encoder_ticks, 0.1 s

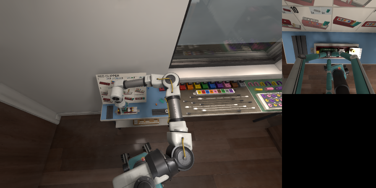R joints 106 26 -112 94 -81 73 24, 512 -26 56, 0 -1 -100, -75 -66 1, 21, tips 0 -17 200, 15 8 200, -14 8 200. Torso joints 304. Base. Head -22 60. Camera 103 -31 1009, 46 -19 -87, -38 -92 0
3253,2344,772,3123,1131,2881,2317,21,0,-17,200,15,8,200,-14,8,200,304,0,0,2048,1792,2732

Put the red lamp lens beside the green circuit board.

3264,2346,779,3125,1140,2892,2317,22,0,-17,200,15,8,200,-14,9,200,304,0,0,2048,1793,2732
